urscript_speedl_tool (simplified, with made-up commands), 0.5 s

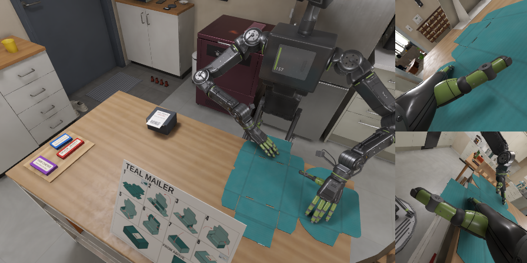R 322 867 748, 3 100 -2, 85 -4 -53, 96, tips 123 19 41, 25 142 98, 9 155 101, -20 144 98, -39 125 83. L 518 871 453, -3 100 -3, 65 4 76, 96, tips 123 -19 41, 26 -144 96, -1 -157 97, -12 -146 95, -39 -125 83. Base. Camera 1702, 2 71 70, 100 -3 0

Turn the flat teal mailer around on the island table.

right: speedl(in_tool([0.000, 0.001, 0.000, 0.00, 0.00, 0.00]), a=5)
right: rq_move(0)
right: set_thumb([0.000, 0.000, 0.000])
right: set_index([0.007, 0.004, -0.005])
right: set_middle([-0.007, -0.010, 0.009])
right: set_ring([0.004, -0.001, 0.002])
right: set_little([0.000, 0.000, 0.000])
left: speedl(in_tool([-0.001, 0.000, 0.000, 0.00, 0.00, 0.00]), a=5)
left: rq_move(0)
left: set_thumb([0.000, 0.000, 0.000])
left: set_index([-0.001, 0.006, 0.007])
left: set_middle([0.038, 0.017, 0.018])
left: set_ring([-0.036, 0.010, 0.014])
left: set_little([0.000, 0.000, 0.000])
set_base([0.000, 0.000, 0.000])
